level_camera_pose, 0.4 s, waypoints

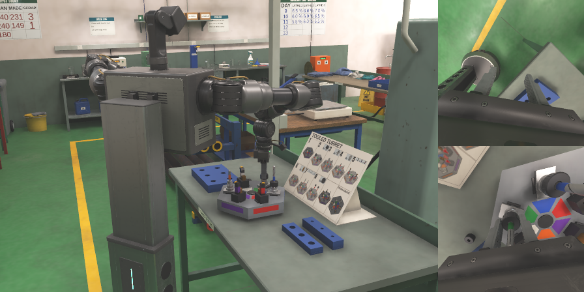R 183 634 1774, 1 100 0, -17 0 -98, 34. L -358 519 2070, 0 100 0, 71 0 71, 58. Base. Camera 751, -1 27 96, 100 2 0
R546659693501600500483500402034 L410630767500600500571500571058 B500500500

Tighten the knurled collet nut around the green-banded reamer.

R546659693501600499411500455000
